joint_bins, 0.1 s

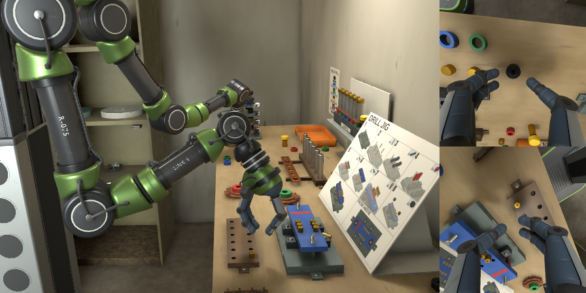R joints -16 -1 119 -26 -89 -140, 475 -153 83, -2 2 -100, -87 50 3, 19, tips 0 -19 145, 12 18 147, -12 18 146. L joints 42 26 78 -28 -75 -134, 484 655 58, 1 0 -100, 4 100 0, 45, tips 0 32 145, 12 -31 147, -12 -31 147. Torso joints 666. Base. Camera 372 -987 531, 2 96 -29, 100 -3 -4

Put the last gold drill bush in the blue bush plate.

129 125 124 128 134 130 39 128 128 128 128 128 128 128 128 128 128 128 128 128 128 128 93 128 128 128 128 128 128 128 128 128 128 128 128 128
